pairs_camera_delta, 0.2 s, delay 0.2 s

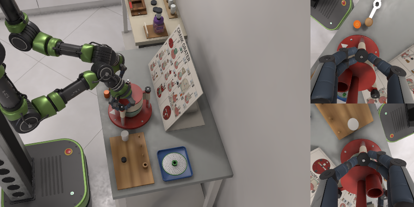R -144 14 1721, -2 58 82, -98 -15 8, 19, tips 0 -17 144, 12 19 146, -12 18 146. L -176 -108 1808, -2 58 81, 65 -61 45, 20, tips 0 19 145, 12 -19 146, -12 -17 146. Base. Camera 1570, 2 -58 -82

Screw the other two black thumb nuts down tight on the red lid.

R: position x=+0 y=+0 z=+0 rotation rx=-0.2 ry=+8.8 rz=+12.1 grip=-15 thumb thumb_x=+0 thumb_y=+15 thumb_z=-6 index index_x=+0 index_y=-14 index_z=-5 middle middle_x=+0 middle_y=-12 middle_z=-4 | L: position x=+0 y=+0 z=-1 rotation rx=-0.6 ry=+15.8 rz=+22.2 grip=+14 thumb thumb_x=+0 thumb_y=+9 thumb_z=+0 index index_x=+0 index_y=-8 index_z=+0 middle middle_x=+0 middle_y=-10 middle_z=+0 | base forward=+0 left=+0 turn_left=+0.0
